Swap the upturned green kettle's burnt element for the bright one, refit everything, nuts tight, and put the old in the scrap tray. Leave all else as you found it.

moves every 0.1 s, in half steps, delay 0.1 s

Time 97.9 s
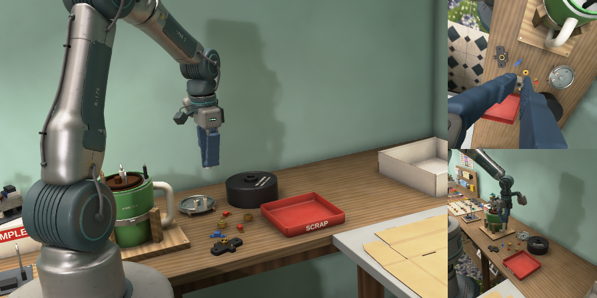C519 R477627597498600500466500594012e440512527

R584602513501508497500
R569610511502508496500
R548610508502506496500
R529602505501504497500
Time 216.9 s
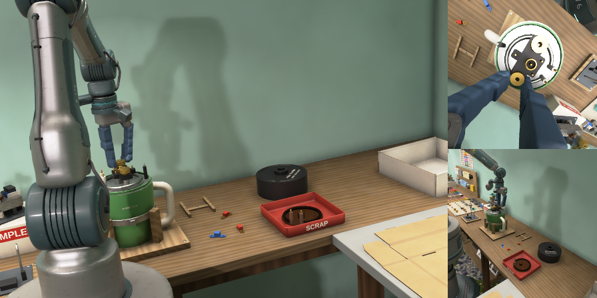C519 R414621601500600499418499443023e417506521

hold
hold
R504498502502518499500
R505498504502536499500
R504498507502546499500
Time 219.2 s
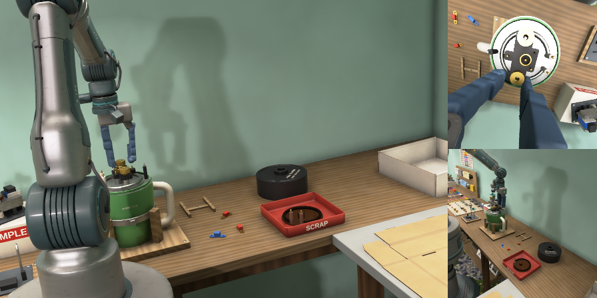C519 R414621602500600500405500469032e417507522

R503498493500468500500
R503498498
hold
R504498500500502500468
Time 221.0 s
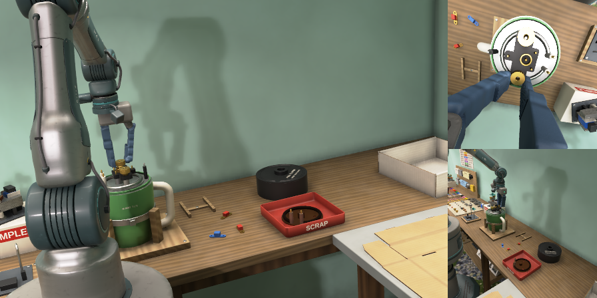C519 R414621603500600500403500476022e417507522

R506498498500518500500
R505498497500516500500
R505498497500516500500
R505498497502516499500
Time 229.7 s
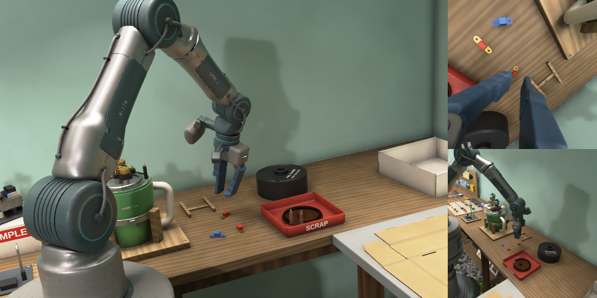C519 R479656620480597516424474560020e454529547

R497544499500506500500
R496526498
R497514499
hold
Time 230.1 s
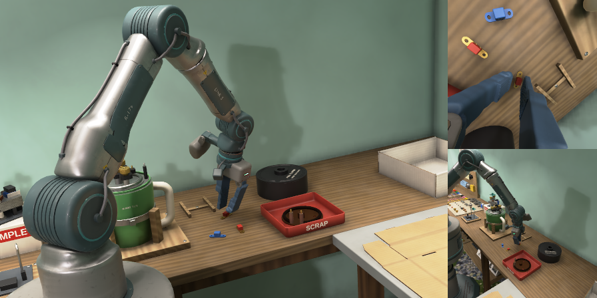C519 R479665620479596517427473563020e458534552

hold
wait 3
R496496498
hold
hold
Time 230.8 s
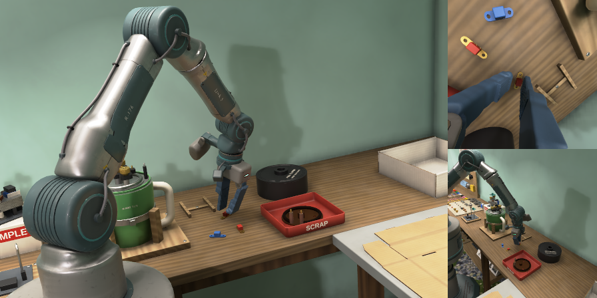C519 R479665620480596517427473563020e458535552

R497498499
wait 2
R497498499503500501500
R497498502
R495504503
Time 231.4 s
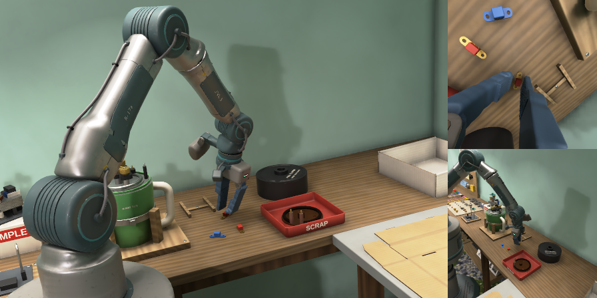C519 R478666620479596518427473563020e458535552

R492512505
R490518504500502500500
R492518503
R496516500
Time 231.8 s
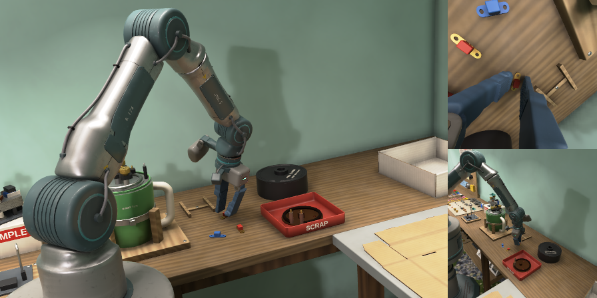C519 R477668622479596518427472563020e458536554

R501514497
hold
R501500497
R499500498500500500489
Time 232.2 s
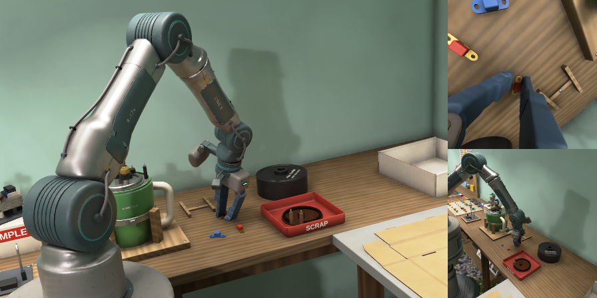C519 R477671622479596518428472563019e458538555

hold
hold
hold
hold
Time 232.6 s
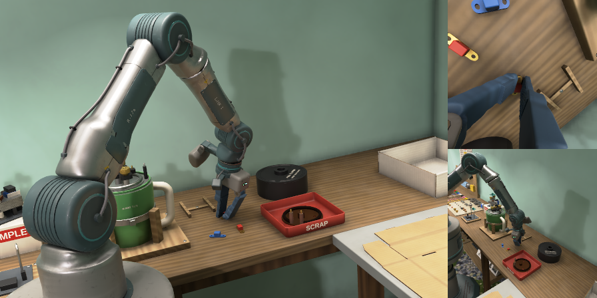C519 R478671622479596518428472563011e459538555

hold
R496486498500500500497
R496472498
R496456498
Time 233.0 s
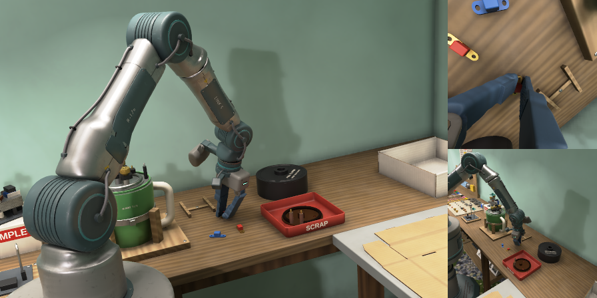C519 R477670622479596518428472563010e458538555

R496444498502502499500
R493418497500506500500
R489394493500510500500
R475376487500514500500
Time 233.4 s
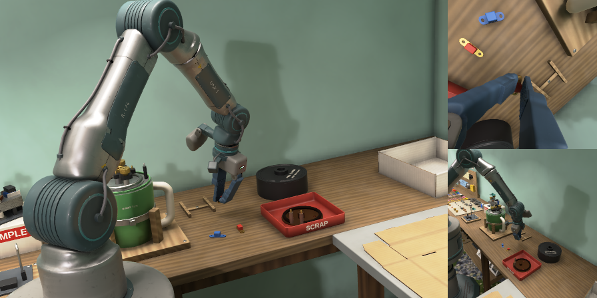C519 R477656621480596519430472565010e455531550

R462370481500518500500
R448372474500520500500
R434382466498520501500
R418396460498522501500
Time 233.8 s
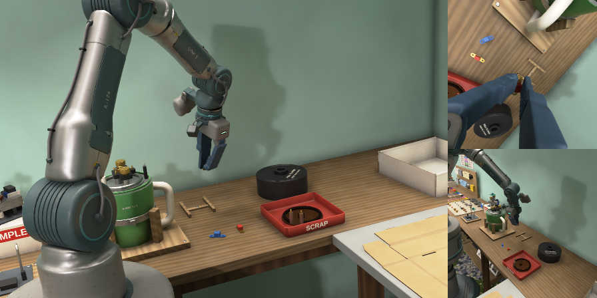C519 R468630617483596522439472574010e444516535

R405410454500524500500
R390430446500524500500
R384448440498522501500
R380468441498520501500
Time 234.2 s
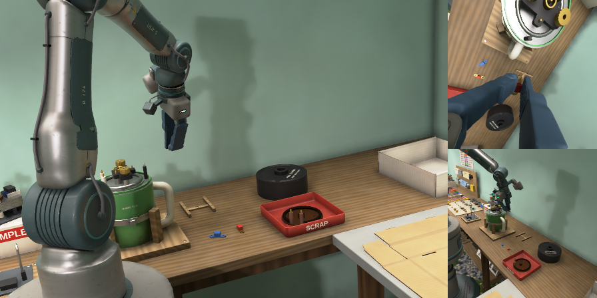C519 R448613607487596525453472584010e429505515

R377482440498518501500
R376498439498516501500
R384512440499514503500
R406524453501510502500
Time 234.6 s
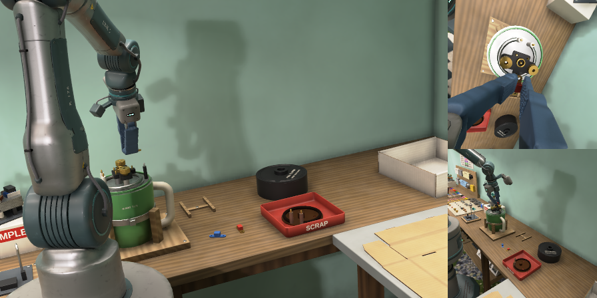C519 R422611594491596526464472589010e419501497

R434530466501506502500
R465530482
R489522493498500501500
R499510498
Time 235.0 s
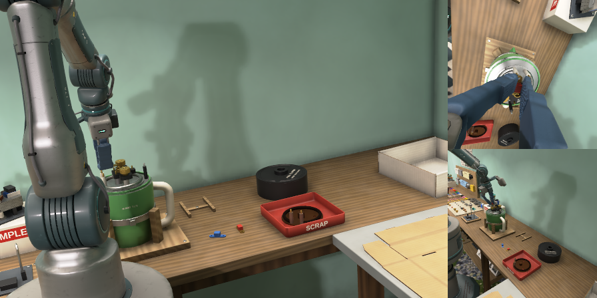C519 R411617588492596527468472591010e417501492

hold
hold
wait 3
R501500497
hold
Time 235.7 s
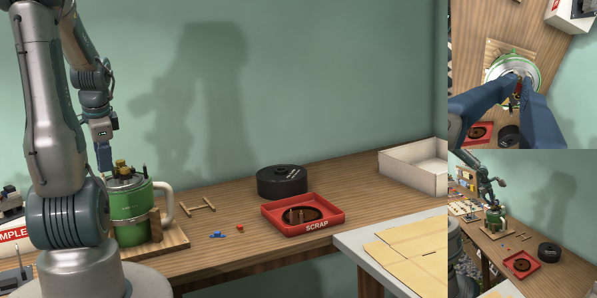C519 R411618588491596526468472591010e417501494

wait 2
R501498497
R501500497
R501504497
R501506497
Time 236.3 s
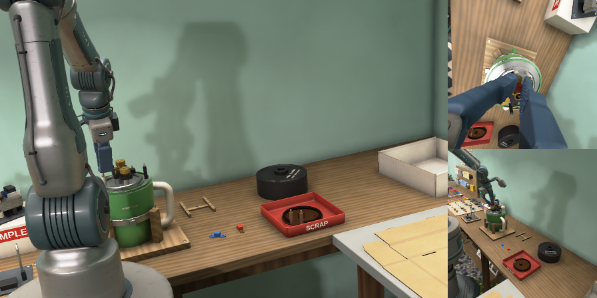C519 R411618588491596526468472591010e417501494

R501508497
R499508498
R499510498
R501510497
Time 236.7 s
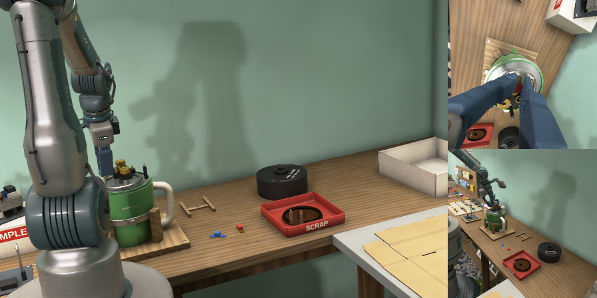C519 R411620588491596526468472591010e417501495

R501506497
R501498497
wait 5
R499498498500500500509
R500498500
hold
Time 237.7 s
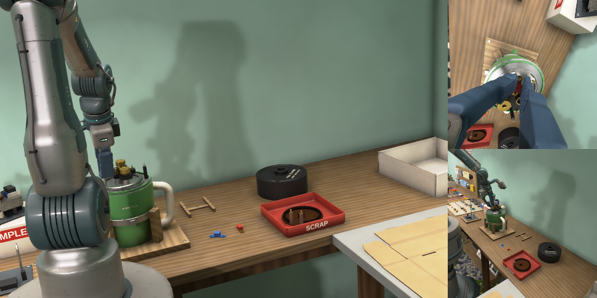C519 R411621588491596526468472591010e417501496

hold
hold
R501484494
R504466491
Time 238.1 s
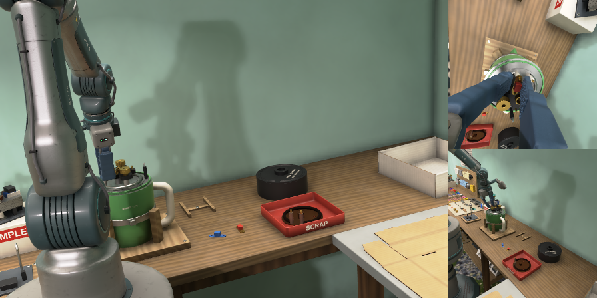C519 R411621588491596526468472591020e417501496

R519458493498496501500
R543462501498490501500
R578472512496478498500
R608480517497466495500
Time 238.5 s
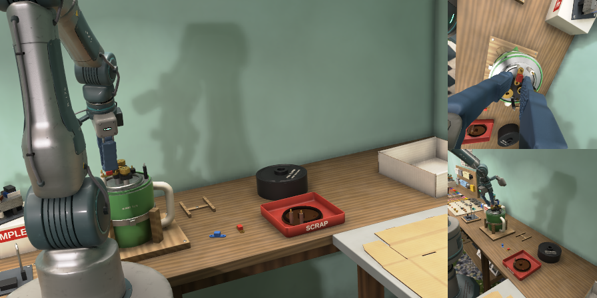C519 R415614588490596525465473590020e418501492

R626494520494454494500
R632504521494444494500
R632518521495436496500
R630530519495432496500
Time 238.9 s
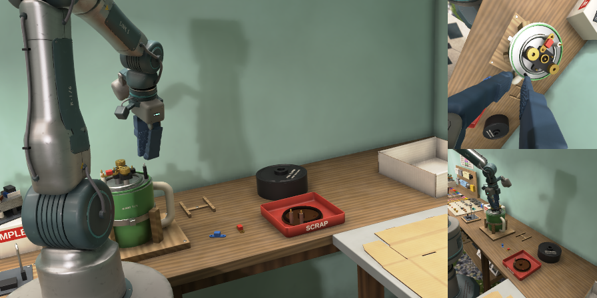C519 R440613592486597518438477575020e422502503

R627544517496428498500
R622558518497426499500
R609576516498428501500
R597590515499430503500
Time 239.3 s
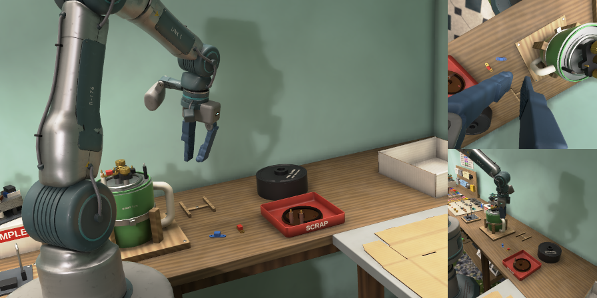C519 R466621597480598507409479535020e438509522

R579606509500434504500
R564618507502440506500
R541618505502452506500
R523610502500462504500
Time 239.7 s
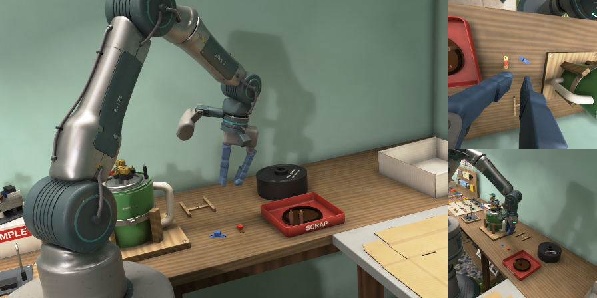C519 R484643599475597496404475489020e456524540

R509586499501474502500
R502560499502484499500
R499538498502494499500
R496524498
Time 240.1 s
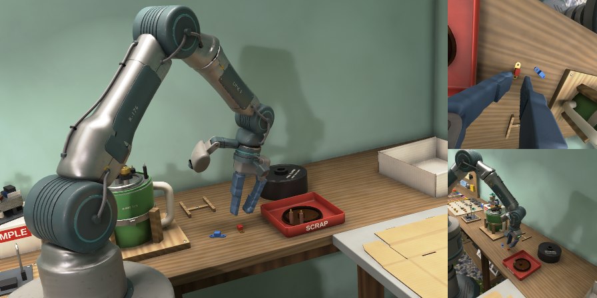C519 R488662600474596491409472469020e463535549

R499512498
hold
hold
hold
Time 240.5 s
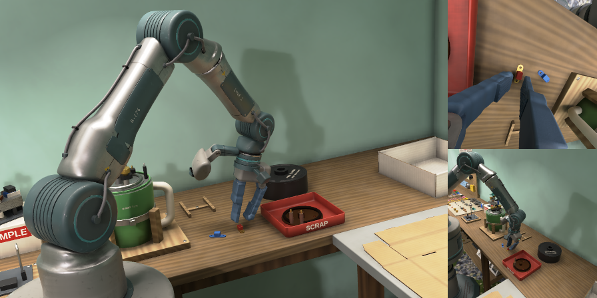C519 R488666600474596491409472469020e464537550

hold
hold
R496498498
R494496499
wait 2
